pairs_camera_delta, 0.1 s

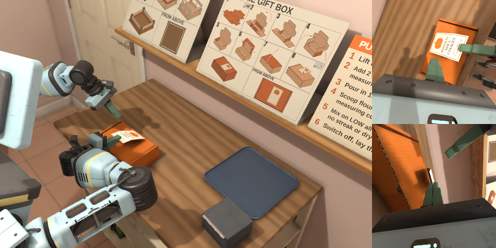R -260 56 1249, 57 -34 75, 14 -86 -50, 0. L -269 -37 1289, 50 70 51, -55 71 -44, 0. Base. Camera 1815, 0 -78 -63

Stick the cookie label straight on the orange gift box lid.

R: position x=-2 y=+15 z=+9 grip=+1 | L: position x=+49 y=+40 z=+3 rotation rx=+4.1 ry=-0.1 rz=-2.2 | base forward=+0 left=+0 turn_left=+0.0
